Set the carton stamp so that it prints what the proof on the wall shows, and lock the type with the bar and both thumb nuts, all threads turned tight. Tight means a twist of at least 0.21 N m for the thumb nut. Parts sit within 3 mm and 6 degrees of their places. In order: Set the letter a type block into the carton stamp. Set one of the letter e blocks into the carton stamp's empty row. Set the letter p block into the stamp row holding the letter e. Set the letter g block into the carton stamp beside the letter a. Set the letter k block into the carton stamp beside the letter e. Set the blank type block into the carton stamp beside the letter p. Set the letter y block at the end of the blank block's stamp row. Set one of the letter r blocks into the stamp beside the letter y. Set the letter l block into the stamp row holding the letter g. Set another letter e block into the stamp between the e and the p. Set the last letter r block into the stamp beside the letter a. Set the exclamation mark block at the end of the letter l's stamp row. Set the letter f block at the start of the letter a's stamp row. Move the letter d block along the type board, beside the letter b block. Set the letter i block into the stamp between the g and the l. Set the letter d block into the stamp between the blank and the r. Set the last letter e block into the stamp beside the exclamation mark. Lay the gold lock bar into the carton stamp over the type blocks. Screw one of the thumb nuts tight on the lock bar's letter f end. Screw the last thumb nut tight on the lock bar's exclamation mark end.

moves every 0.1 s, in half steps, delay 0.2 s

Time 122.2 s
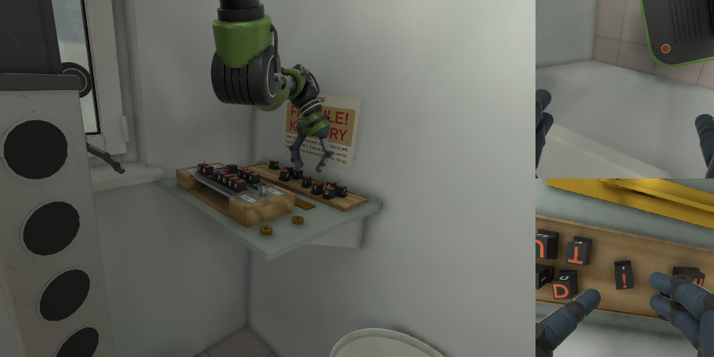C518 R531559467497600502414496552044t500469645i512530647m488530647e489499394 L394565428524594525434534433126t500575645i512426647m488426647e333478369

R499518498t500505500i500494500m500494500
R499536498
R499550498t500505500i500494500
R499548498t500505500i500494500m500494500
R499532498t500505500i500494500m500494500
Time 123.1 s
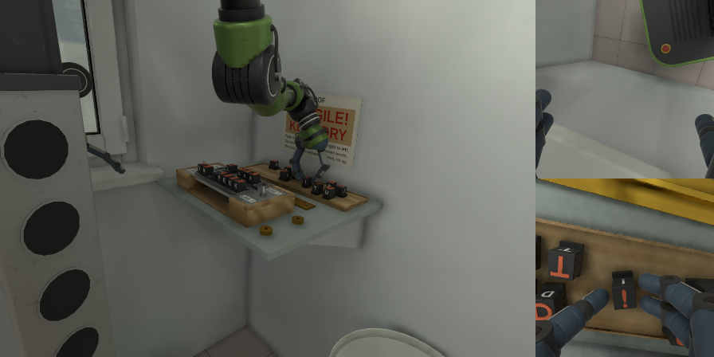C518 R531568467497600502414496552024t500478645i512519647m488519647e490499394 L394565428524594525434534433126t500575645i512426647m488426647e333478369

Rt500502500i500495500m500496500
Rt500502499i500499499m500499499
R501494497504500499500t500504498i500498498m500498498
R501476497514496495500t500505498m500498499
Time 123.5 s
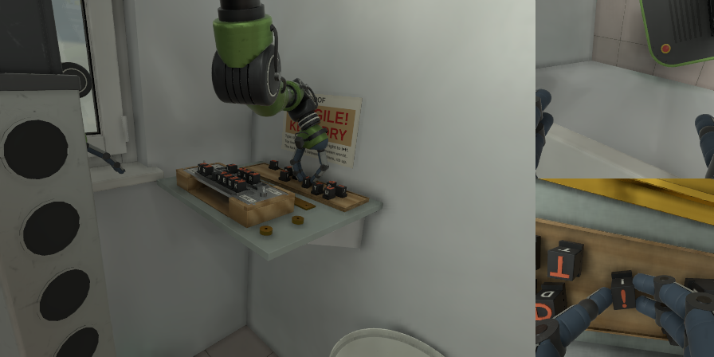C518 R531568467497600502414496552018t500481646i512515647m488516647e490499394 L394565427524594525434534433126t500575645i512426647m488426647e333478369

R499450496526494492500t500506498i500496499m500497499
R494418495529498490500t500505499m500496499
R486396493530508491500
R469406494530534499500
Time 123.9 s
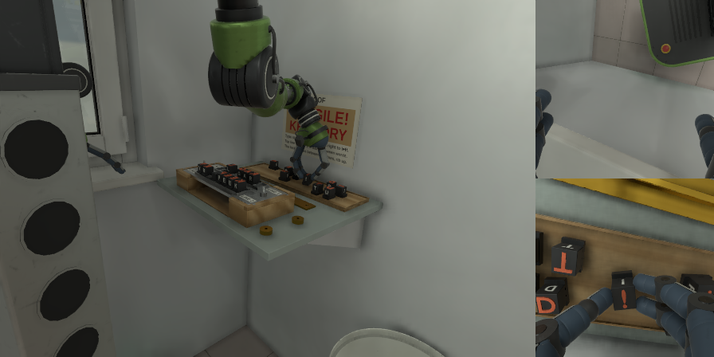C518 R531563467499599511413494549017t500482645i512516646m488516646e487501386 L394565428524594525434534433126t500575645i512426647m488426647e333478369

R453432495533560506500
R443464495535578515500
R440484497535582520500
R439496496534582525500
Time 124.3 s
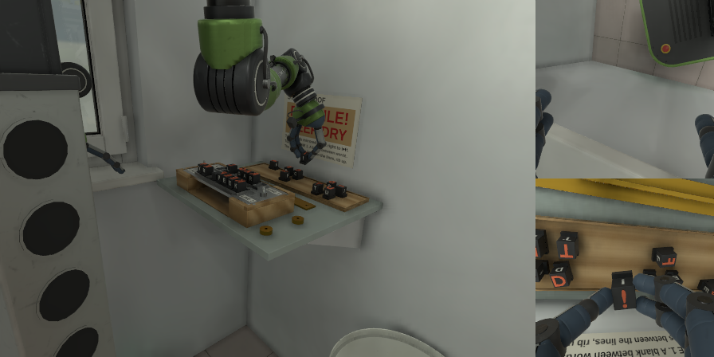C518 R525548467505595530427483566017t500482645i512516647m488516646e484503379 L394565427524594525434534433126t500575645i512426647m488426647e333478369

R439500496535582530500
R443500495534586535500
R448500494533590541500
R454500497526592545500
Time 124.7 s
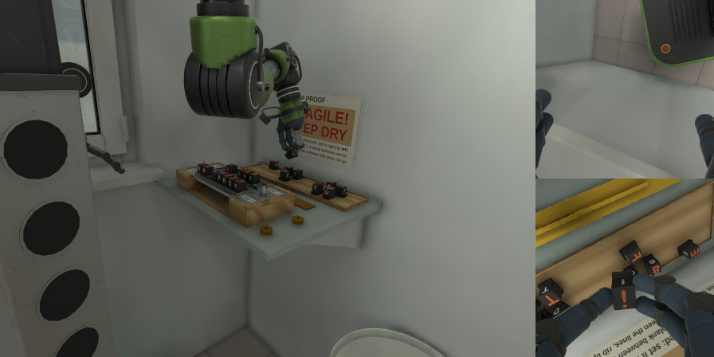C518 R516546467510589544464462585017t500482645i512516647m488516646e482503375 L394565427524594525434534433126t500575645i512426647m488426647e333478369

R454500497518592548500
R454498500509592549500
R451498499502590549500
R448498499494586548500
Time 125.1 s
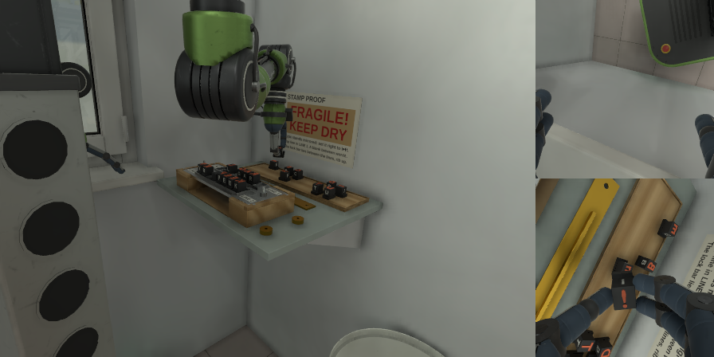C518 R506546466515584552530446579017t500482645i512516647m488516646e481503369 L394565427524594525434534433126t500575645i512426647m488426647e333478369

R445498501488582547500
R442498500486580543500
R442498500484582540500
R442496500480582535500
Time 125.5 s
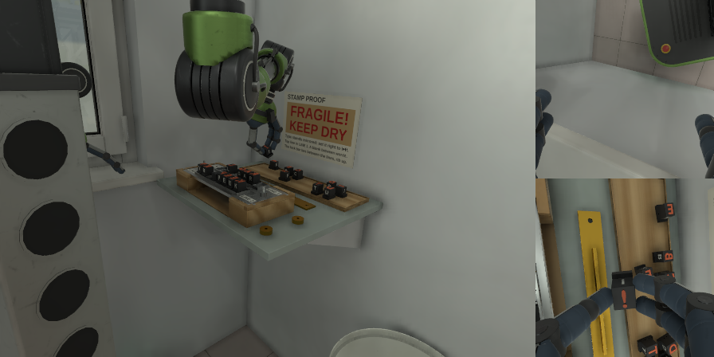C518 R498546466515589542574461555017t500482645i512516647m488516646e481503370 L394565427524594525434534433126t500575645i512426647m488426647e333478369

R442496500481584532500
R442498500480584528500
R442498500478586525500
R442498500477586520500
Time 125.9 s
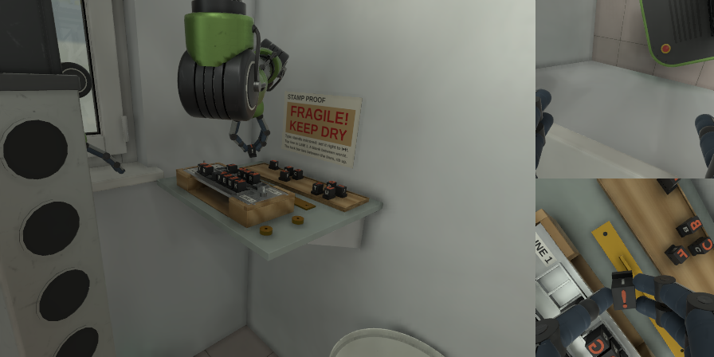C518 R486546466511597523599486508017t500482645i512516647m488516646e481503371 L394565427524594525434534433126t500575645i512426647m488426647e333478369

R442498500478588517500
R442500500480586513500
R445502501483584511500
R454510500490568507500
